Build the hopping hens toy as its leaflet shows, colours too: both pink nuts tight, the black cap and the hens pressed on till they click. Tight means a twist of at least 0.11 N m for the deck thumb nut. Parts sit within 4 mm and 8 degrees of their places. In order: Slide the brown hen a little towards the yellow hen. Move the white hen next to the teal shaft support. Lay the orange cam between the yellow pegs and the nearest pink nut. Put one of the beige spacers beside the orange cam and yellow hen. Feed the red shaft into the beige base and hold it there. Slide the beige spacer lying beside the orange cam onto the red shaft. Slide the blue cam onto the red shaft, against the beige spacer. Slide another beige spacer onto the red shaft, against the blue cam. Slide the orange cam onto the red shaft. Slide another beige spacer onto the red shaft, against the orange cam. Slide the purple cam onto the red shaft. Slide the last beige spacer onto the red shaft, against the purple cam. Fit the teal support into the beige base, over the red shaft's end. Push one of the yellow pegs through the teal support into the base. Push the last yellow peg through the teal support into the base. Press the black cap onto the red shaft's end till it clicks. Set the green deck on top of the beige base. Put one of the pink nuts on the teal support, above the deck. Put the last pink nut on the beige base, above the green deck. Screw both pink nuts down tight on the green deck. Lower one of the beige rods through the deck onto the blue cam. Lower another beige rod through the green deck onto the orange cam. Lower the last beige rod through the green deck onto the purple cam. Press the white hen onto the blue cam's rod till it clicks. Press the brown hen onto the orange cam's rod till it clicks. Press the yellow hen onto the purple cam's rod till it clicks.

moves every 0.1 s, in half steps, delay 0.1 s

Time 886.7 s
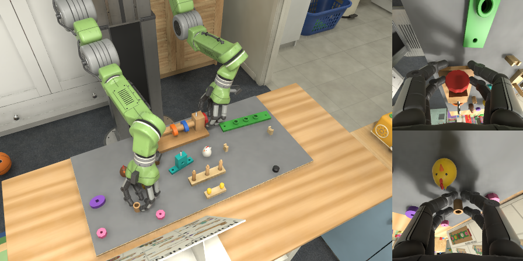C549 R464709363485593467590500457003t518495647i518513647m482519646r482483647e430640447 L517704446473595481540493409036t518526647i518474646m482470647r482530647e496655524

Ri500493499
Ri500493499
hold
Rt500503499i500495498m500496499r500505499
Rt500507497i500490495m500491497r500510497
Rt500510495i500486493m500486495r500514495
Rt500503499i500495498m500496499r500504499
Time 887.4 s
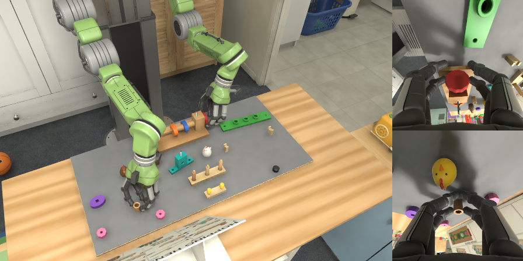C549 R464709363485593468590500457000t518496646i518509647m482518646r482484646e430640447 L517704446473595481540493409036t518526647i518474646m482470647r482530647e496655524

Rt500502499
Ri500496498
R496486505503502499500t500506497i500491496m500492497r500508497
R496460509505504498500t500509496i500486494m500487496r500512495
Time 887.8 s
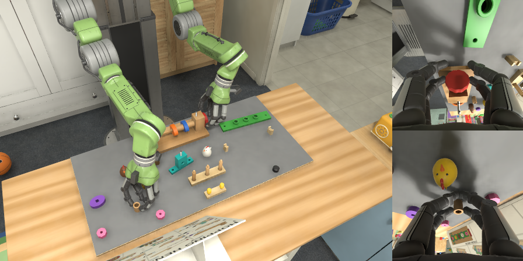C549 R463709363485593468590500457000t518496646i518509646m482518646r482484647e430640447 L517704446473595481540493409036t518526647i518474646m482470647r482530647e496655524

R495438520515508492500
R493436539530516483500t500508496i500487494m500488496r500512495
R489448550542520478500
R486466553546522473500
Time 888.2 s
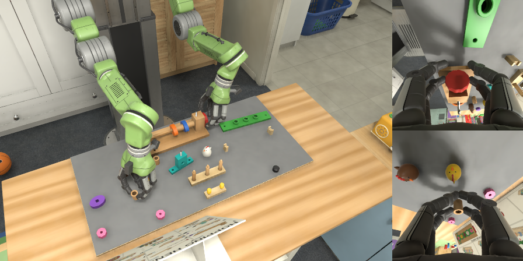C549 R463698369491598483587499450000t518497646i518508646m482517646r482485646e429637447 L517704446473594481540493409036t518526647i518474646m482470647r482530647e496655524

R486480553545522471500
R485488555546522469500
R482492556544522468500t500502499i500496498m500497499r500503499
R482494556543524465500t500501499
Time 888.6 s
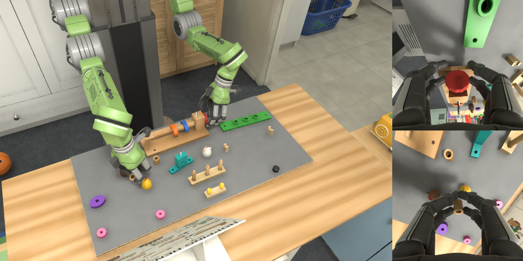C549 R460695381511598513578499437000t518497646i518508646m482517646r482485646e423632444 L517704446473595481540493409036t518526647i518474646m482470647r482530647e496655524

R481496558541524464500i500496498
R479498557538522463500
R479500557537522460500
R479500558535522459500t500502499i500497499e457516521
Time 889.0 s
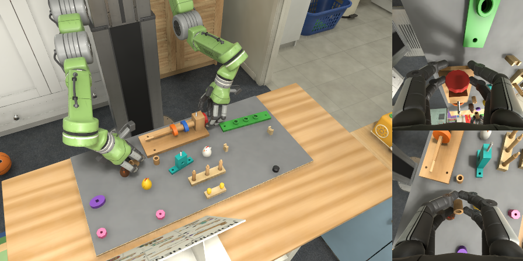C549 R457694393539586534566499425000t518496646i518508646m482518646r482484646e414632445 L517704446473595481540493409036t518526647i518474646m482470647r482530647e496655524

R480502559533522458500e458524528
R479504561532522456500 Le502504496
R481510562531522455500
R482516560528522456500
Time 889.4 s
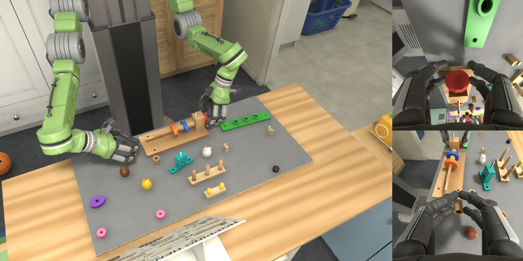C549 R454694405568560542553500415000t518496646i518509646m482518646r482484646e405636452 L517704446473595481540493409036t518526647i518474646m482470647r482530647e496655524

R488522552522518464500
R497526539514512476500
R502524523507506486500
R502514510
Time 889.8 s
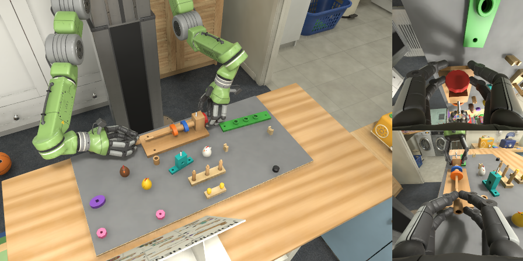C549 R453698414583538540543500410000t518496646i518509646m482518646r482484646e400641459 L517704446473595481540493409036t518526647i518474646m482470647r482530647e496656524

R500504504501500498500
hold
hold
hold
hold
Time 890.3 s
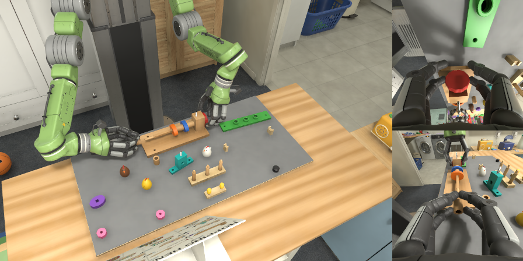C549 R453700415584536540543500410000t518496646i518509646m482518646r482484646e400642459 L517704446473595481540493409036t518526647i518474646m482470647r482530647e496656524

hold
hold
R502498501
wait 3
R508498506500502500500
R516496512501504498500
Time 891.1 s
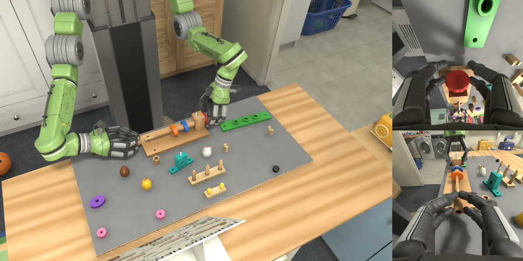C549 R454700415584536540543500410000t518496646i518509646m482518646r482484646e400642459 L517704446473595481540493409036t518526647i518474646m482470647r482530647e496656524

R522496515
R521498512
R521498512
R523498513
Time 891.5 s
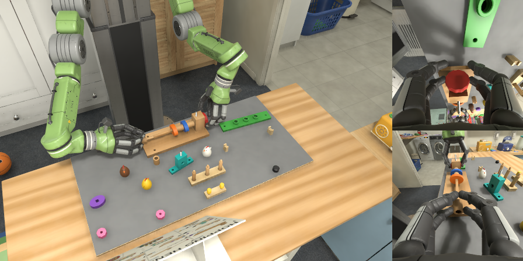C549 R458699417585536539542500409000t518496646i518509646m482518646r482484646e401643462 L517704446473595481540493409036t518526647i518474646m482470647r482530647e496656524

R524498514
R524500514
R526498515
R532498517
